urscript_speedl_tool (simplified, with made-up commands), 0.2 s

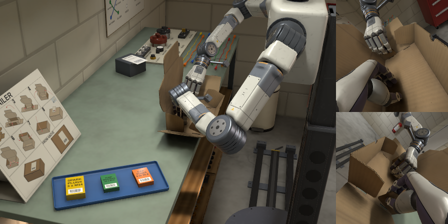R 122 818 1672, -25 96 -13, -24 -19 -95, 0, tips 17 41 124, 23 54 125, 5 52 125, -12 51 121, -26 53 109. L 81 839 1528, 2 98 19, -9 19 -98, 23, tips 17 -22 127, 21 -60 126, 4 -60 125, -13 -61 122, -27 -62 109. Base. Camera 1704, 1 47 88, 100 -1 0

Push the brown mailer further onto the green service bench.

right: speedl(in_tool([-0.138, 0.000, 0.032, 0.00, 0.00, 0.00]), a=5)
right: rq_move(255)
right: set_thumb([0.000, 0.000, 0.000])
right: set_index([0.000, 0.000, 0.000])
right: set_middle([0.000, 0.000, 0.000])
right: set_ring([0.000, 0.000, 0.000])
right: set_little([0.000, 0.000, 0.000])
left: speedl(in_tool([-0.135, -0.023, 0.005, 0.00, 0.00, 0.00]), a=5)
left: rq_move(217)
left: set_thumb([-0.007, -0.047, -0.011])
left: set_index([0.000, 0.000, 0.000])
left: set_middle([0.000, 0.000, 0.000])
left: set_ring([0.000, 0.000, 0.000])
left: set_little([0.000, 0.000, 0.000])
set_base([0.000, 0.000, 0.00])
